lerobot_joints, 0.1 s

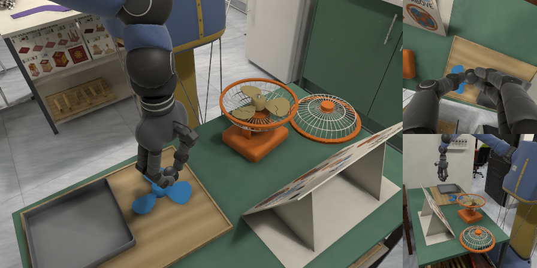R joints 128 46 -130 111 -70 20 -138, 721 -336 231, 0 1 -100, 30 -95 0, 18, tips 0 -20 175, 15 19 177, -15 21 178. Torso joints 688. Camera 1140 -468 755, -64 32 -70, 50 87 -5
{"j1.pos": 128.1, "j2.pos": 45.6, "j3.pos": -130.5, "j4.pos": 110.6, "j5.pos": -70.1, "j6.pos": 19.6, "j7.pos": -138.0, "grip.pos": 12, "thumb_x.pos": 0.0, "thumb_y.pos": -20.4, "thumb_z.pos": 175.4, "index_x.pos": 15.2, "index_y.pos": 18.9, "index_z.pos": 177.1, "middle_x.pos": -15.2, "middle_y.pos": 20.8, "middle_z.pos": 178.0, "t1.pos": 688.0}

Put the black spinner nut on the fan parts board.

{"j1.pos": 126.2, "j2.pos": 46.6, "j3.pos": -132.6, "j4.pos": 108.4, "j5.pos": -68.6, "j6.pos": 17.3, "j7.pos": -141.3, "grip.pos": 2, "thumb_x.pos": 0.0, "thumb_y.pos": 10.6, "thumb_z.pos": 159.4, "index_x.pos": 15.2, "index_y.pos": -3.0, "index_z.pos": 168.1, "middle_x.pos": -15.2, "middle_y.pos": -8.2, "middle_z.pos": 164.9, "t1.pos": 686.8}
